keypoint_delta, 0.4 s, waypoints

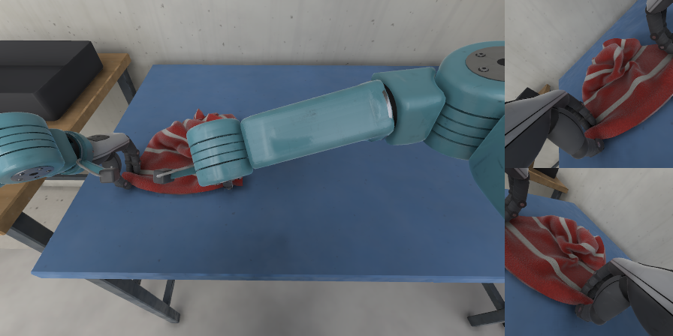R -48 392 307, 1 100 5, 5 -5 100, 19, tips 15 27 124, 21 60 125, 4 62 125. L -261 392 313, 0 100 4, -3 5 -100, 26, tips 15 -22 124, 21 -63 125, 4 -63 125. Base. Head 0 50. Camera 408, 0 77 64, 100 0 0

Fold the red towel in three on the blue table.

R500503506502498518500500480t500507500i500492500m500493500 L500503507500500513499502483t500491500i500507500m500507501 B500500500
